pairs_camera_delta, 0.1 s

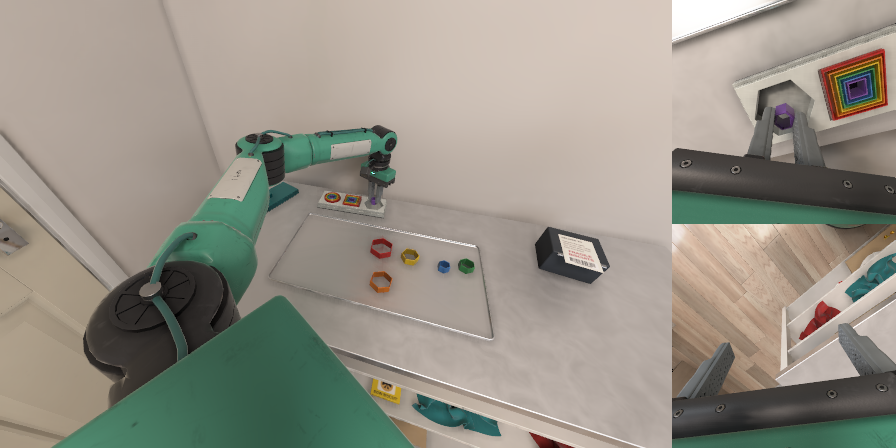R 577 323 65, 0 76 65, -67 -49 56, 110. L 136 -93 875, 0 76 65, -71 -46 53, 20. Base. Head 48 41. Camera 554, 0 -76 -65

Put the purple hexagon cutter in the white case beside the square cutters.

R: position x=+0 y=+0 z=+0 | L: position x=+0 y=+4 z=+3 grip=-4 | base forward=+0 left=+0 turn_left=+0.0 | head pan=-0.1 tilt=+0.0
